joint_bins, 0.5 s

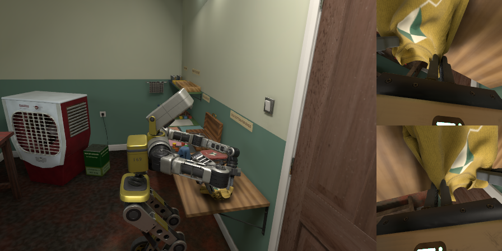R joints 88 39 -102 139 -120 103 -7, 337 -170 816, 37 -28 -89, 91 32 28, 7. L joints 76 -6 -77 58 -87 78 -21, 449 -155 817, -20 -41 -89, 96 11 -27, 6. Torso joints 303. Base. Camera -30 -1246 1570, 19 93 -31, 98 -19 3

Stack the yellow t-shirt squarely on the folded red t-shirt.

149 124 125 130 148 124 133 13 133 131 134 133 129 135 132 13 129 128 128 128
